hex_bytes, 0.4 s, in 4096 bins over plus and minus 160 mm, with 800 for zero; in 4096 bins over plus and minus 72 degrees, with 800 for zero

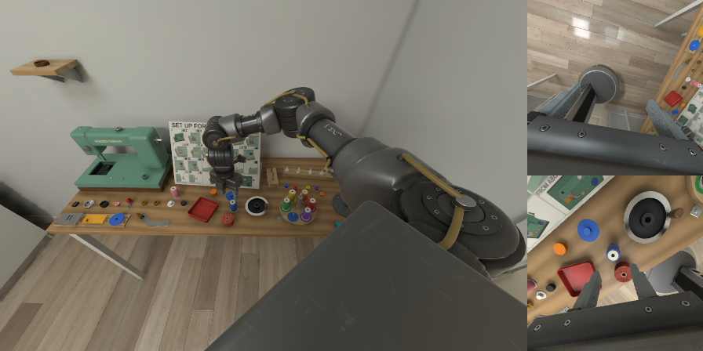R -139 618 478, -1 100 0, 90 1 -43, 48. L -426 258 2, -1 100 0, -1 -1 100, 110. Base. Camera 742, 0 73 68, 100 1 0

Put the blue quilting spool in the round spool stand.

7F87F97FF8008008008F38087FB80480080080000081D800804
